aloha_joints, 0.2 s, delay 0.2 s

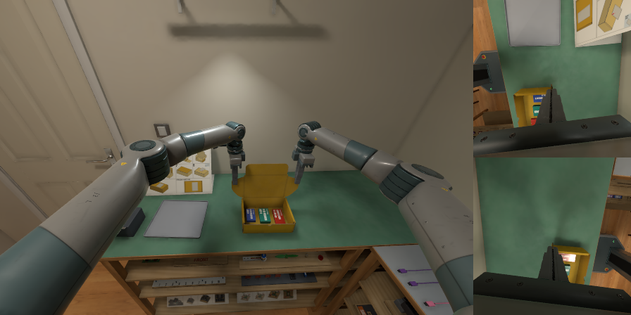R joints 83 35 -76 67 -98 97 -56, 743 -313 183, -2 1 -100, -100 5 2, 2. L joints 91 3 -94 52 -86 88 -36, 743 -8 183, -2 0 -100, 100 8 -2, 2. Torso joints 794. Base. Camera 147 -4 683, 85 -2 -52, -2 -100 0
[1.595, 0.047, -1.646, 0.913, -1.494, 1.540, -0.631, 0.01, 1.448, 0.605, -1.331, 1.164, -1.718, 1.698, -0.983, 0.01, 0.794, 0.000, 0.000, 0.000]

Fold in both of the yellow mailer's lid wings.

[1.612, 0.110, -1.662, 1.167, -1.506, 1.499, 0.281, 0.00, 1.400, 0.689, -1.287, 1.417, -1.732, 1.713, -0.085, 0.00, 0.794, 0.000, 0.000, 0.000]
